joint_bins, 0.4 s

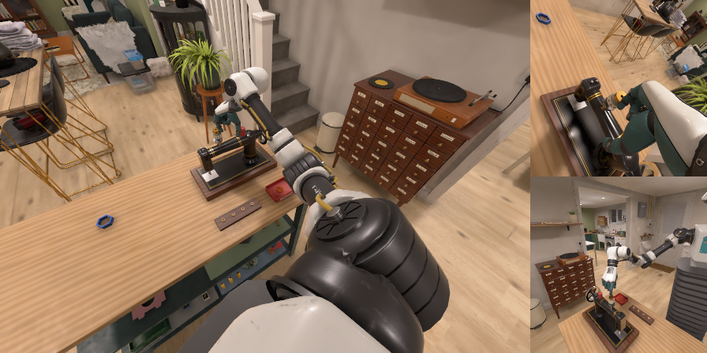R joints 37 39 84 50 -87 -20, 555 -452 266, 0 0 -100, 95 32 0, 36, tips 15 10 125, 15 79 125, 6 44 74, -10 40 66, -22 39 59. Torso joints 431. Base. Head -49 49. Camera 44 -67 731, 43 -49 -76, -76 -65 0

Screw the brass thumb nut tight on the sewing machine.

131 118 130 118 125 131 100 128 128 128 127 132 129 128 128 128 128 128 128 128 128 128 128 128 128 128 128 128
